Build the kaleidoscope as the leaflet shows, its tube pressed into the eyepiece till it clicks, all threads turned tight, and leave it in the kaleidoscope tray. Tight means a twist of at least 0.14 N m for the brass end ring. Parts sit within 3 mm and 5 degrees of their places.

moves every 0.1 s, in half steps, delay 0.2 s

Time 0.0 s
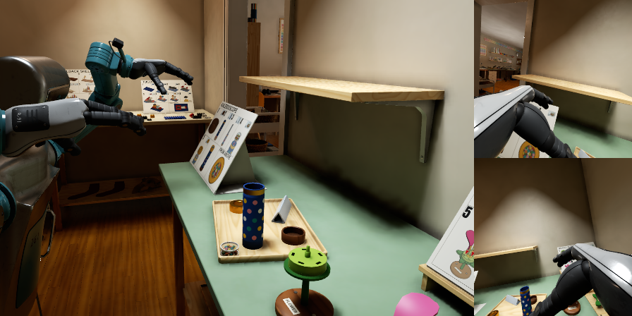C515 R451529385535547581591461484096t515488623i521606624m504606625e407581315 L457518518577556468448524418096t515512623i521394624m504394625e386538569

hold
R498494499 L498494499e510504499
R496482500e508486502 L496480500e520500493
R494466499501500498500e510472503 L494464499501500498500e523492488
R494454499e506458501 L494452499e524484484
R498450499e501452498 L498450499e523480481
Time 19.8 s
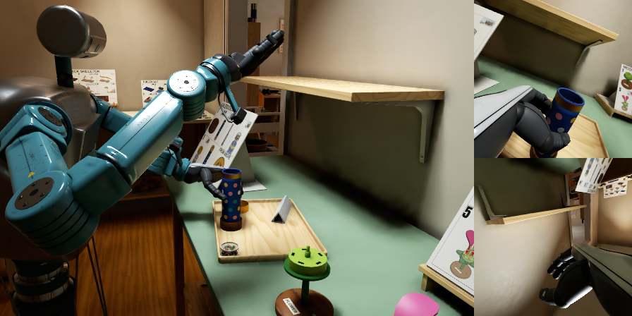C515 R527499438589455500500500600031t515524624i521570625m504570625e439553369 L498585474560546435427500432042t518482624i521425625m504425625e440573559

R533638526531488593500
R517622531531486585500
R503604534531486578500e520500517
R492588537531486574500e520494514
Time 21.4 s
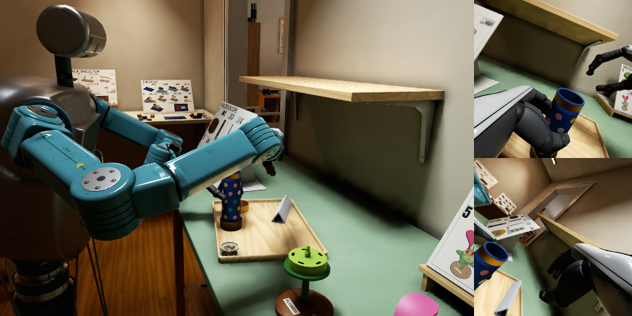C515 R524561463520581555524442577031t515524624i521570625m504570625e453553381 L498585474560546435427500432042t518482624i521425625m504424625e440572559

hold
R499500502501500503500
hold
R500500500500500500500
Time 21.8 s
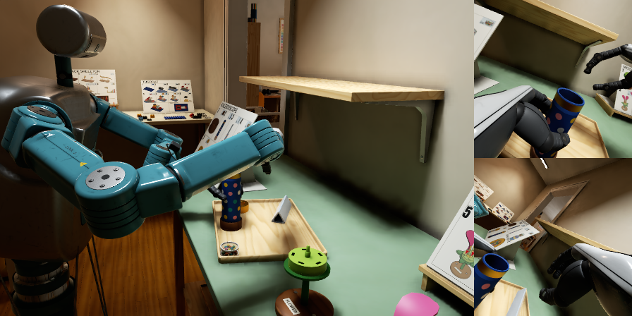C515 R522560465512580559527440575031t515524624i521570625m504570625e454553382 L498585474560546435427500432042t518482624i521425625m504425625e440572559

hold
R504506500501498498500
R512522507500494496500
R520542517501490491500
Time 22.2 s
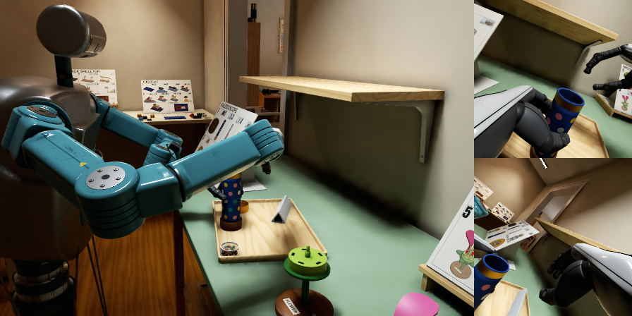C515 R522561465511580559527440575031t515524624i521570625m504570625e454553382 L498585474560546435427500432042t518482624i521425625m504424625e440572559

R524566526499490490500
R525586533501492491500
R521592535500494493500e515540541
R516586532
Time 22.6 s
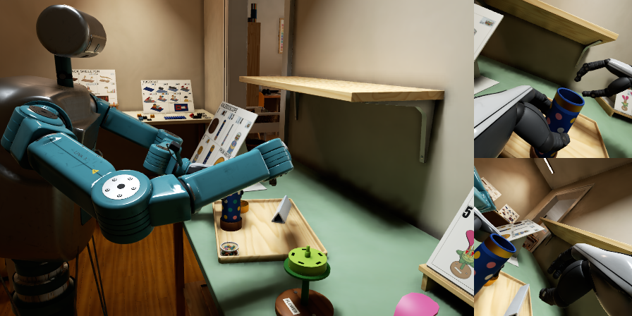C515 R526571469512579560519439577031t515524624i521570625m504570625e457558387 L498585474560546435427500432042t518482624i521425625m504425625e440572559

R511568525
R506548517500500500500
R505522507
R502508501
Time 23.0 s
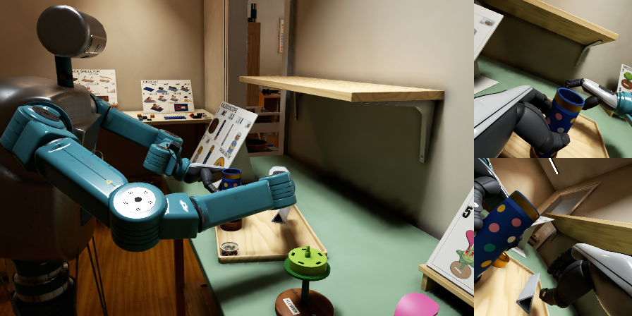C515 R529589476512579561516438577031t515524624i521570625m504570625e459567397 L498585474560546435427500432042t518482624i521425625m504424625e440573559

R500500500
hold
R501504503
R502520508
R504538516
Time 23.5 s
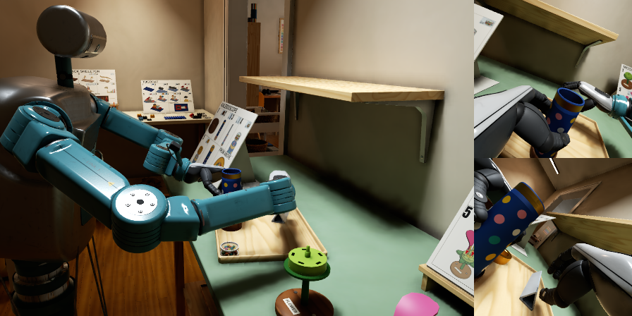C515 R529589476513579560516438577031t515524624i521570625m504570625e459568397 L498585474560546435427500432042t518482624i521425625m504424625e440573559

R506542522
R506538525
R506526525
R506516522
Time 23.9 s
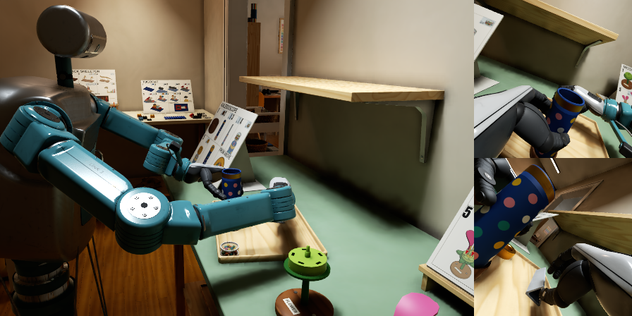C515 R530596479512579560516438577031t515524624i521570625m504570625e460571401 L498585474560546435427500432042t518482624i521425625m504425625e440573559

R505506512
R502502504
hold
hold
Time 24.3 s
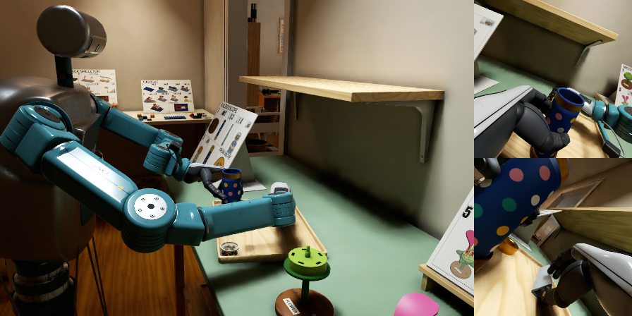C515 R531600484512579561516438577031t515524624i521570625m504570625e461572405 L498585474560546435427500432042t518482624i521425625m504425625e440573559

Rt500504500i500496500m500497500
Rt500506500i500495500m500496500
Ri500495500m500496500
Rt500505500i500495500m500496500
Rt500504500i500495500m500496500
Rt500504500i500494500m500496500
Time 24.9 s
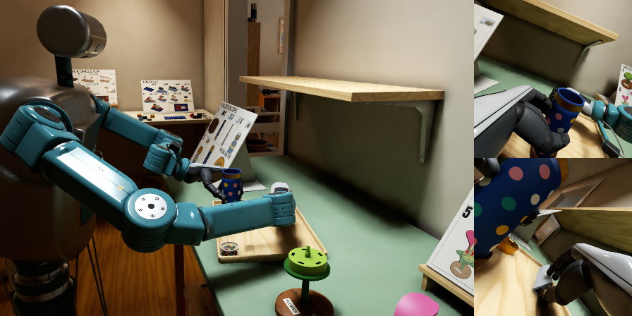C515 R531600484513579560516438577021t515529624i521565626m504566625e461572405 L498585474560546435427500432042t518482624i521425625m504424625e440573559

Rt500500499i500494500m500495500
Rt500500499i500493499m500495500
Ri500492499m500495500
Ri500492499m500495500
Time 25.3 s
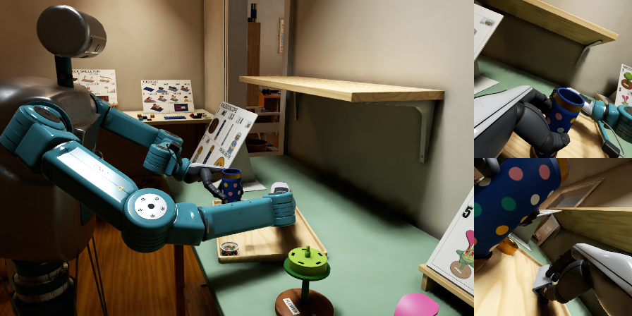C515 R531600484513579561516438577017t515529625i521560626m504562625e461572405 L498585474560546435427500432042t518482624i521425625m504424625e440573559

Rt500502500m500494500
Ri499494499m500494499
Rm500493499
Rt501507498i499495498m501497498
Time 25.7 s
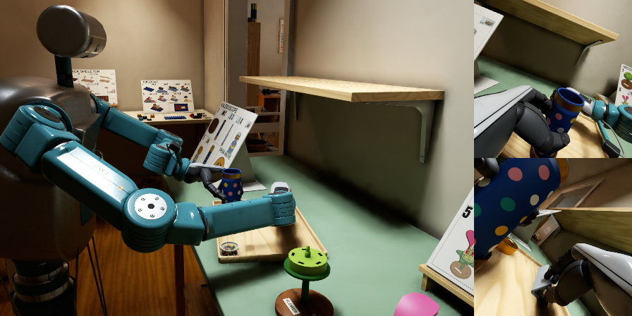C515 R531599484513578561516438577015t515526625i522555626m504558626e461572405 L498585474560546435427500432042t518482624i521425625m504424625e440573559

Rt501512497i499492497m501496497
R500504500t501517496i499489496m501495497
Ri498488495m501494497
Rt501516496
hold
R500502500497500501500
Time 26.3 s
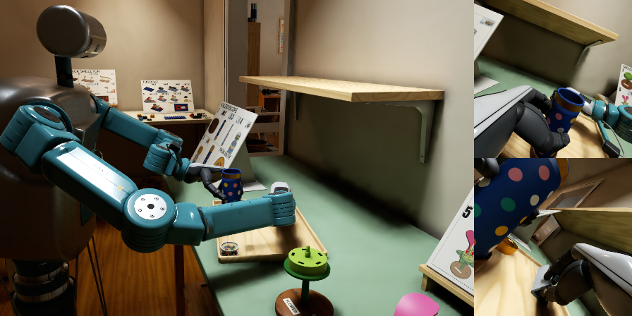C515 R531599484513578561516438577012t515528625i522554626m503557626e461572405 L498585474560546435427500432042t518482624i521425625m504424625e440573559

hold
hold
R503482506
R506462510e512474495
R505446512497500501500
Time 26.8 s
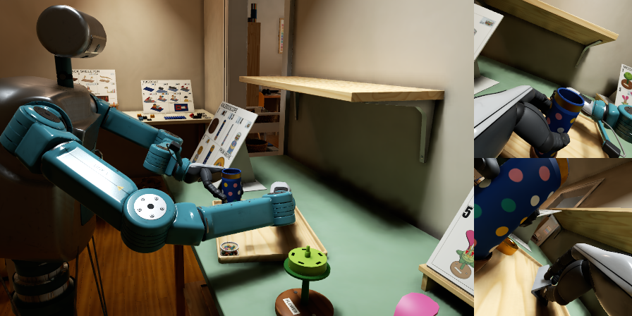C515 R531599484513579561516438577012t515528625i522554626m503557626e461572405 L498585474560546435427500432042t518482624i521425625m504424625e440573559

R504440514495498501500
R504428516491498504500
R505420515485500505500
R504414514476500505500
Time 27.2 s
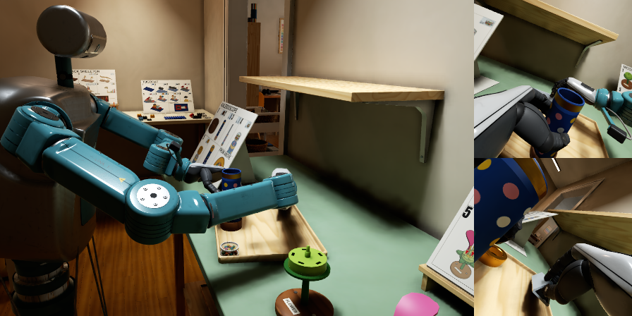C515 R532589486512580559515440578005t514533624i521551625m504555625e463566404 L498585474560546435427500432042t518482624i521425625m504424625e440573559

R502408513468500507500
R503406511464500507500e527398530
R502406508464502507500e522398538
R500400507471508506500i500491497m500497499e512404535
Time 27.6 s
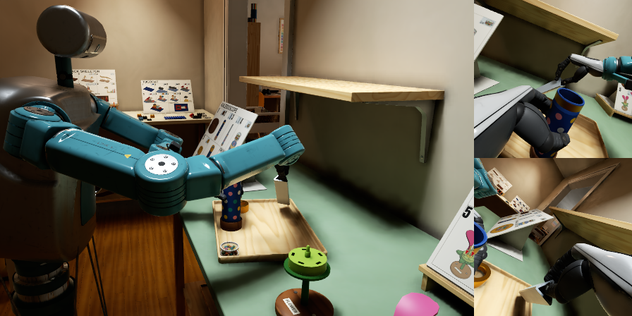C515 R532572489509589545517454587001t514535623i520550625m504553624e469552407 L498585474560546435427500432042t518482624i521425625m504424625e440573559

R495394504478516506500e504416525
R480396495484524504500e492426498
R463406488485530505500t503510497m500497499e484432479
R445424479487532506500e477440461
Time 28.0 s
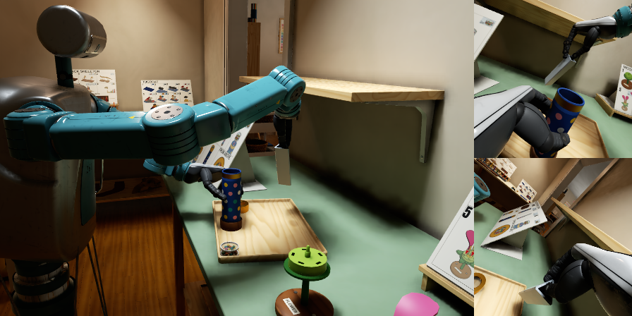C515 R532547489506597522527477593000t514535623i521549625m504552624e471527413 L498585474560546435427500432042t518482624i521425625m504425625e440573559

R432442474487534506500
R420462470486534508500
R414476465488534509500
R414490465488532509500
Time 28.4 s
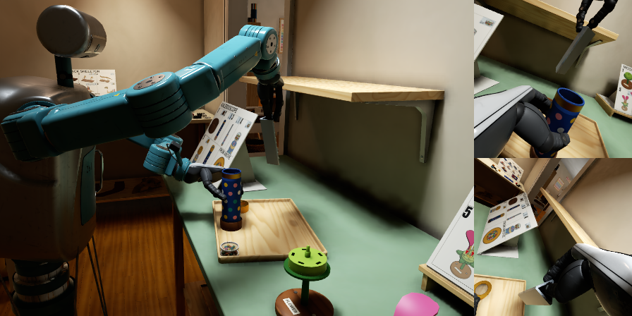C515 R521534485507599512547486587000t514536623i521549625m504551624e467518406 L498585474560546435427500432042t518482624i521425625m504424625e440572559

R420500467489530510500
R440512476492522509500e478486471
R462520485496512507500
R484516495
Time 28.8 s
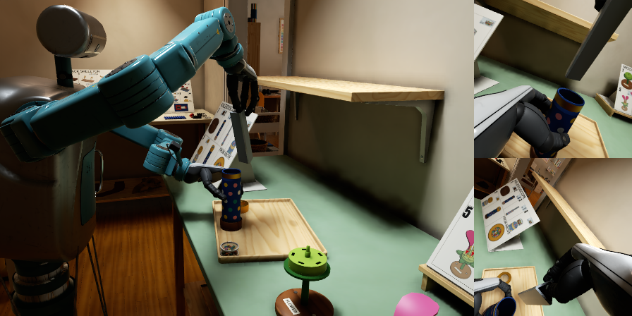C515 R503531477503600502567497574000t514536623i521549625m504551624e461512396 L498585474560546435427500432042t518482624i521425625m504424625e440572559

R496506500499502502500
hold
hold
R502508497504498500500i498491496
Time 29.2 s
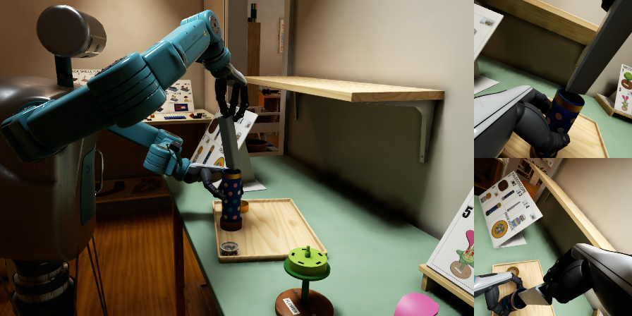C515 R498534475500600500571500570000t514536623i521549625m504551624e459512393 L498585474560546435427500432042t518482624i521425625m504424625e440572559

R501514494510498499500
R498514492507500500500
R493512491
R495508497497500505500
